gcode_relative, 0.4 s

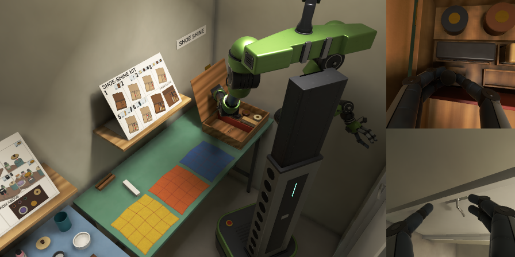R -139 -488 1092, -94 -16 -29, -32 27 91, 66, tips 0 -42 145, 12 41 147, -12 41 146. L 591 -16 896, 30 -23 -92, -86 -48 -16, 13, tips 0 16 145, 12 -16 147, -12 -14 146. Base. Camera -888 858 2240, 70 -29 -66, -38 -92 0

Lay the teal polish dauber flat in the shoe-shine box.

T2 G91 G1 X0.7 Y-0.1 Z-1.4 A9.2 B2.3 C0.0 S9.4
T2 M100 (thumb) 0.0 1.0 1.0
